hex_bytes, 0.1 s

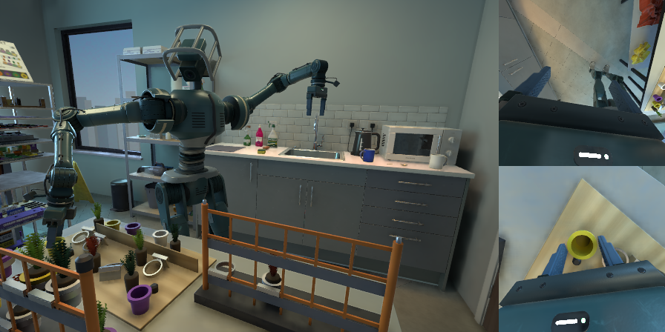R -621 421 725, -21 98 -8, -37 0 93, 59. L 317 -3 1199, 0 100 0, -70 0 -71, 110. Base. Camera 482, 1 22 98, 100 -3 0

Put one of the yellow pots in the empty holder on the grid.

800800800800800800909800800800800800800000800800800
